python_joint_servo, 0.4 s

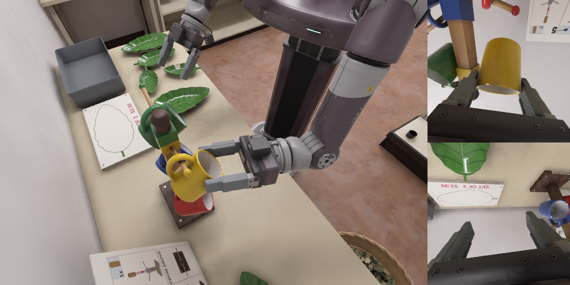R joints 7 -11 81 95 -9 -31 3, 451 -218 231, 71 -1 -70, 1 100 0, 94. L joints 10 60 22 75 -49 -77 6, 669 127 305, 79 -61 4, 60 78 19, 71. Torso joints 864. Base. Camera 813 278 694, -41 -39 -82, -65 76 -2
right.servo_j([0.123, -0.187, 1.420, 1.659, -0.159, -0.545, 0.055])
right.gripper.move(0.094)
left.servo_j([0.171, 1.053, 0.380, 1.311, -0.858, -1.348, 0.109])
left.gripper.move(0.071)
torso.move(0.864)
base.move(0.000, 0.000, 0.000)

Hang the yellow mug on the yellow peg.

left.servo_j([0.166, 1.056, 0.383, 1.310, -0.853, -1.351, 0.104])
left.gripper.move(0.061)
